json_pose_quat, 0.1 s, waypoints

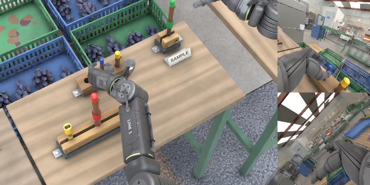R 520 -188 451, 73 68 -5, 68 -73 1, 81, tips 13 -10 103, 18 89 104, 3 90 105, -11 90 102, -24 88 86. L 701 -29 122, 53 -64 -56, -77 -63 0, 15, tips 13 -20 104, 13 -58 106, 6 -36 62, -8 -33 56, -18 -32 50. Camera 149 473 1238, 31 -39 -87, -76 -65 2
{"right": {"position": [0.520, -0.188, 0.451], "rotation": [0.251, -0.672, -0.269, -0.643], "gripper": 0.081, "thumb": [0.013, -0.010, 0.103], "index": [0.018, 0.089, 0.104], "middle": [0.003, 0.090, 0.105], "ring": [-0.011, 0.090, 0.102], "little": [-0.024, 0.088, 0.086]}, "left": {"position": [0.701, -0.029, 0.122], "rotation": [0.202, 0.797, -0.377, 0.426], "gripper": 0.015, "thumb": [0.013, -0.020, 0.104], "index": [0.013, -0.058, 0.106], "middle": [0.006, -0.036, 0.062], "ring": [-0.008, -0.033, 0.056], "little": [-0.018, -0.032, 0.050]}}

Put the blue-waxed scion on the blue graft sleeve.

{"right": {"rotation": [0.251, -0.671, -0.269, -0.643]}, "left": {"position": [0.709, -0.041, 0.112], "rotation": [0.201, 0.797, -0.377, 0.426], "index": [0.012, -0.059, 0.106], "ring": [-0.008, -0.033, 0.055], "little": [-0.018, -0.032, 0.049]}}
